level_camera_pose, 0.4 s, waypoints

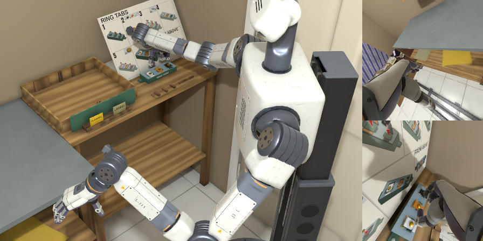R -86 1138 1844, 0 100 1, 70 0 72, 25, tips 16 19 107, 16 75 108, 7 43 74, -10 40 65, -22 40 58. L -273 1067 904, 0 100 0, 100 0 5, 96, tips 15 12 123, 21 -106 124, 4 -106 125, -13 -107 122, -28 -104 102. Camera 1978, 1 62 78, 100 -2 0
R479784711500600501570500572025t500500500i500500500m500500500r500500500l500500500 L432767476500600500600500505096t500500500i500500500m500500500r500500500l500500500

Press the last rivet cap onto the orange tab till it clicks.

R489778699500600500534500594026r500500499l500499502
